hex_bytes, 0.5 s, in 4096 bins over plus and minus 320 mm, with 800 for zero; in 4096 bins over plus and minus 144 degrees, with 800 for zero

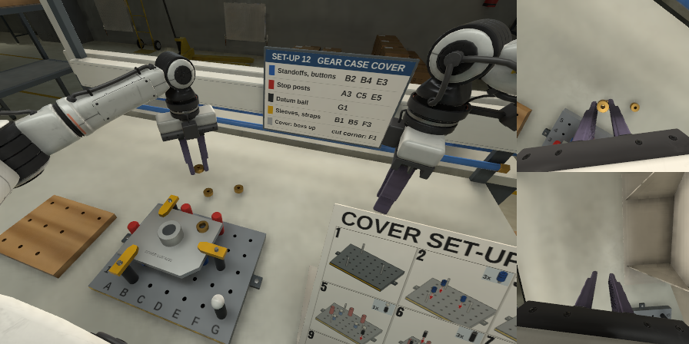R 242 331 286, 0 100 0, -51 0 -86, 27. L -166 410 472, 0 100 1, 92 0 39, 27. Base. Camera 500, 0 67 74, 100 0 0

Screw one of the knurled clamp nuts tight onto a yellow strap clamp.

800800800800800800C956A36A972B8028075C3FF0800800800
